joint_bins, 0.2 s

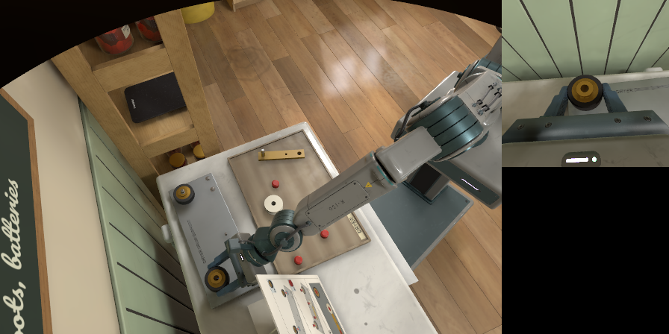R joints -7 58 -24 73 -107 -2 -50, 856 -125 81, 75 -26 -61, -32 -95 0, 57. Torso joints 520. Base. Camera 869 106 919, -28 -42 -86, -75 66 -8

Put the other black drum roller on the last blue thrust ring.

133 128 137 128 133 133 118 108 128 128 128 128
